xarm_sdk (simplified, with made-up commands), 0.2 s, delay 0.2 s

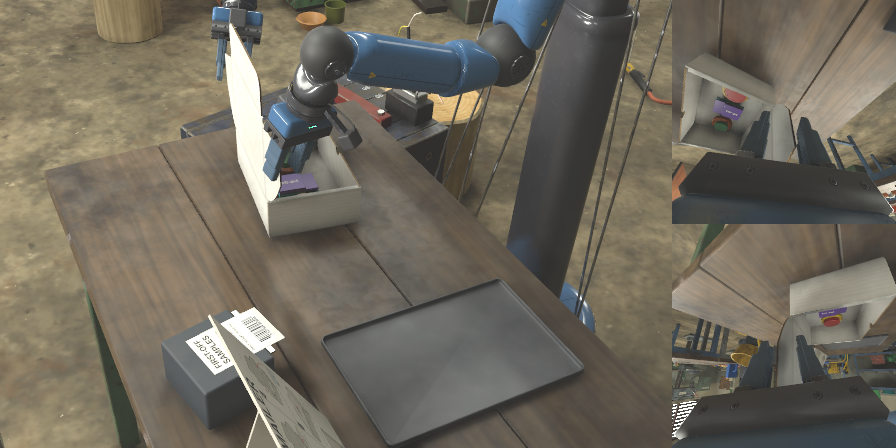R 570 -120 160, 27 67 -69, -96 25 -14, 35. L 561 235 179, 23 -22 -95, 91 39 13, 39. Base. Camera 826 1276 904, -25 -75 -62, -95 30 3
right.set_servo_cartesian([569.8, -120.2, 160.0, -168.8, 45.4, -96.4])
right.set_gripper_position(321)
left.set_servo_cartesian([561.1, 234.5, 178.5, 172.4, 17.1, 111.2])
left.set_gripper_position(353)
base.move(0.0, 0.0, 0.0)

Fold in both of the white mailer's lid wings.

right.set_servo_cartesian([555.9, -111.8, 158.0, -170.0, 45.3, -96.4])
right.set_gripper_position(143)
left.set_servo_cartesian([546.9, 225.1, 176.2, 173.1, 16.5, 110.1])
left.set_gripper_position(140)
base.move(-0.2, 0.0, 0.0)
